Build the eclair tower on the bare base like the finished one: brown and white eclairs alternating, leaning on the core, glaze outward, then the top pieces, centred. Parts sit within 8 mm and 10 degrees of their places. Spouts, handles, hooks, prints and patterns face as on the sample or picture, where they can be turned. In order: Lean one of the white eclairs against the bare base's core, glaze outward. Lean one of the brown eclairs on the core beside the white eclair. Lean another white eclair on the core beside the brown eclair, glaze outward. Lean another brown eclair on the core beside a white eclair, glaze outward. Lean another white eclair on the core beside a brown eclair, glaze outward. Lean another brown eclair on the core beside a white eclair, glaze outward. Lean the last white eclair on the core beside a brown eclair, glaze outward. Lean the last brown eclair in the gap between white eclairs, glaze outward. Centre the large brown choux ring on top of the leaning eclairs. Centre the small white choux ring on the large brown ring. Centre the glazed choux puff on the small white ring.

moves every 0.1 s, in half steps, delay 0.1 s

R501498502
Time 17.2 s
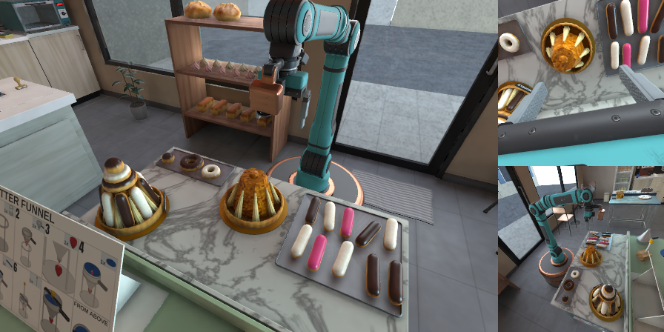C539 R522583401500600500590500456110

E502508
E506526
E511544
E512547
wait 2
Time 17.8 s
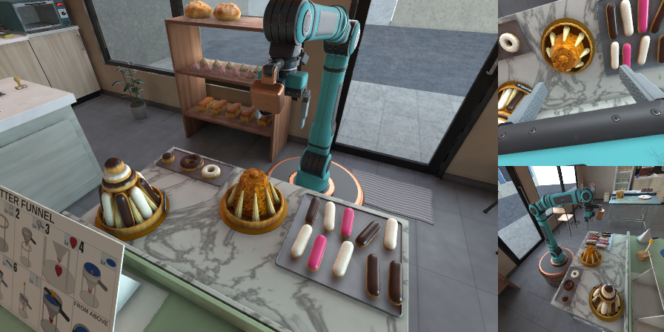C539 R522583401500600500590500456110

hold
hold
hold
hold
hold
R513502498500500500460
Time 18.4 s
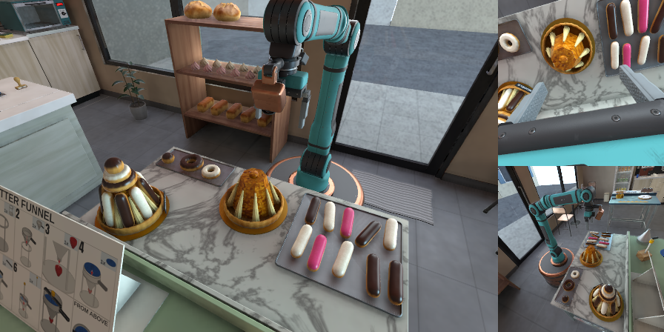C539 R522583401500600500590500456110

R527506496498498501460
R559516489492494502460
R593524481484486503467
R632530479471476505500
R659532477461468507500
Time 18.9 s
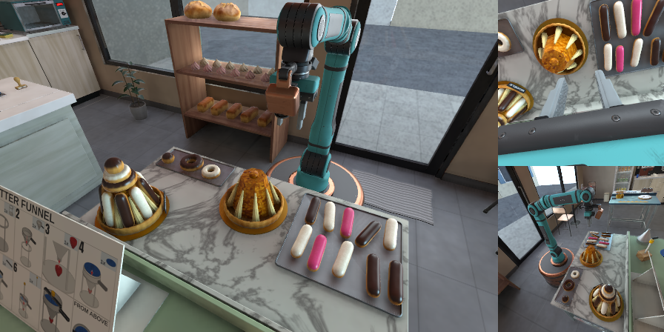C539 R531586398499600496591499459043

R677526486453462511500
R683518494450460514500
R671508504454464514500
R649500511462472512500
R611496513475482507500
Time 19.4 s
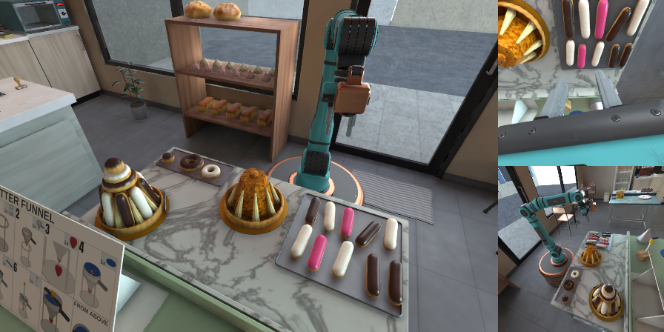C539 R565591396495594467599499483043

R575494513484490502500
R542496511
hold
hold
hold
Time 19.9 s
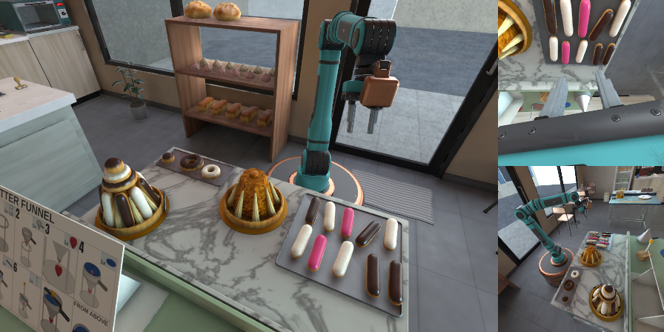C539 R577591398495591458599500489043

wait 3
R502496504
hold
hold
R498508500
R496524496
R489554489498502502500
